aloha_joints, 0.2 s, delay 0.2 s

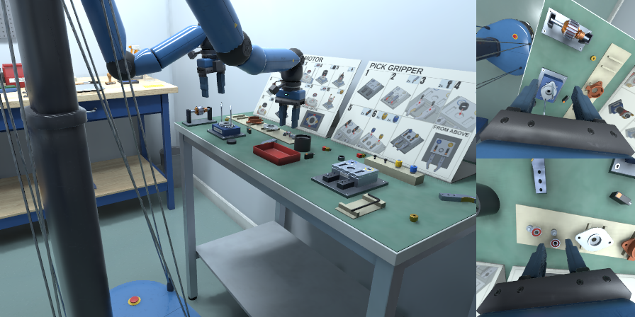R joints -9 32 55 0 -87 -1, 614 -128 46, 0 0 -100, -18 98 0, 38. L joints -16 7 111 1 -114 -71, 455 105 144, 6 -3 -100, 100 4 6, 66. Torso joints 843. Base. Camera -353 -926 380, 63 69 -36, 74 -67 1
[-0.282, 0.119, 1.938, 0.012, -1.994, -1.244, 0.71, -0.160, 0.567, 0.957, 0.005, -1.522, -0.017, 0.41, 0.843, 0.000, 0.000, 0.000]

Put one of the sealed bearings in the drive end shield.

[-0.044, 0.100, 1.877, 0.001, -1.975, -1.214, 0.71, -0.161, 0.566, 0.958, 0.004, -1.523, -0.015, 0.41, 0.843, 0.000, 0.000, 0.000]
